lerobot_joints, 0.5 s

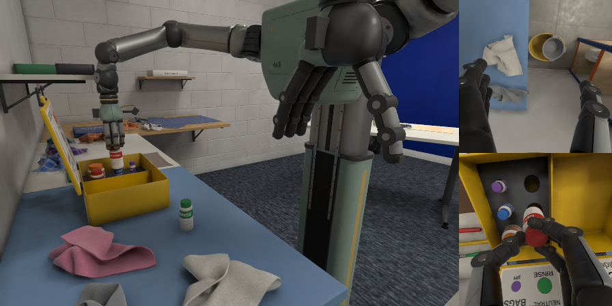R joints 106 52 -126 81 -68 16 28, 571 -423 177, 0 4 -100, -1 100 4, 27, tips 0 -22 144, 23 -1 143, 0 23 147, -23 3 146. L joints 151 65 -139 127 -85 23 53, 400 368 342, 0 1 -100, -2 100 1, 126, tips 0 76 145, 23 -74 147, 0 -74 147, -23 -74 147. Torso joints 774. Base. Camera 676 580 412, -49 -83 -28, -86 51 1
{"right_j1.pos": 106.4, "right_j2.pos": 51.9, "right_j3.pos": -125.7, "right_j4.pos": 80.7, "right_j5.pos": -67.9, "right_j6.pos": 15.5, "right_j7.pos": 27.8, "right_grip.pos": 21, "right_thumb_x.pos": 0.0, "right_thumb_y.pos": -22.0, "right_thumb_z.pos": 144.0, "right_index_x.pos": 23.0, "right_index_y.pos": -1.4, "right_index_z.pos": 143.4, "right_middle_x.pos": 0.0, "right_middle_y.pos": 22.7, "right_middle_z.pos": 147.3, "right_ring_x.pos": -23.0, "right_ring_y.pos": 3.4, "right_ring_z.pos": 146.2, "left_j1.pos": 151.4, "left_j2.pos": 65.5, "left_j3.pos": -139.0, "left_j4.pos": 126.7, "left_j5.pos": -84.9, "left_j6.pos": 22.6, "left_j7.pos": 53.0, "left_grip.pos": 100, "left_thumb_x.pos": 0.0, "left_thumb_y.pos": 75.7, "left_thumb_z.pos": 144.9, "left_index_x.pos": 23.0, "left_index_y.pos": -74.1, "left_index_z.pos": 146.5, "left_middle_x.pos": 0.0, "left_middle_y.pos": -74.1, "left_middle_z.pos": 146.5, "left_ring_x.pos": -23.0, "left_ring_y.pos": -74.1, "left_ring_z.pos": 146.5, "t1.pos": 774.3, "forward.pos": 0.0, "left.pos": 0.0, "turn_left.pos": 0.0}

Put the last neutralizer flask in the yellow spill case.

{"right_j1.pos": 105.3, "right_j2.pos": 51.7, "right_j3.pos": -125.6, "right_j4.pos": 80.0, "right_j5.pos": -66.9, "right_j6.pos": 15.1, "right_j7.pos": 27.7, "right_grip.pos": 10, "right_thumb_x.pos": 0.0, "right_thumb_y.pos": -11.8, "right_thumb_z.pos": 140.5, "right_index_x.pos": 23.0, "right_index_y.pos": -1.5, "right_index_z.pos": 143.4, "right_middle_x.pos": 0.0, "right_middle_y.pos": 8.1, "right_middle_z.pos": 142.8, "right_ring_x.pos": -23.0, "right_ring_y.pos": 1.5, "right_ring_z.pos": 145.3, "left_j1.pos": 151.4, "left_j2.pos": 65.5, "left_j3.pos": -139.0, "left_j4.pos": 126.6, "left_j5.pos": -84.9, "left_j6.pos": 22.6, "left_j7.pos": 53.0, "left_grip.pos": 100, "left_thumb_x.pos": 0.0, "left_thumb_y.pos": 75.7, "left_thumb_z.pos": 144.9, "left_index_x.pos": 23.0, "left_index_y.pos": -74.1, "left_index_z.pos": 146.5, "left_middle_x.pos": 0.0, "left_middle_y.pos": -74.1, "left_middle_z.pos": 146.5, "left_ring_x.pos": -23.0, "left_ring_y.pos": -74.1, "left_ring_z.pos": 146.5, "t1.pos": 774.4, "forward.pos": -0.1, "left.pos": -0.1, "turn_left.pos": 0.0}
